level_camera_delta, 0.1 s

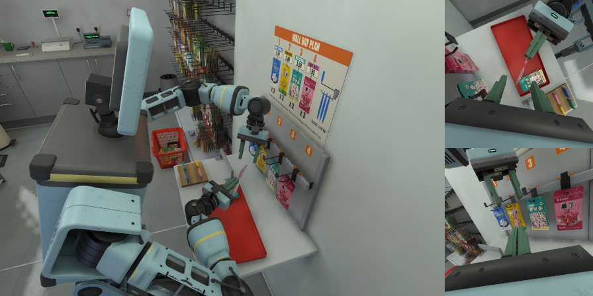R 47 661 673, 68 -1 73, 73 9 -68, 1. L 100 596 739, -18 93 -32, -92 -5 38, 50. Base. Camera 1674, 0 59 80, 100 0 0

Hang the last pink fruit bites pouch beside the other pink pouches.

R500500500500500500499 L513508500500515513500 B500500500
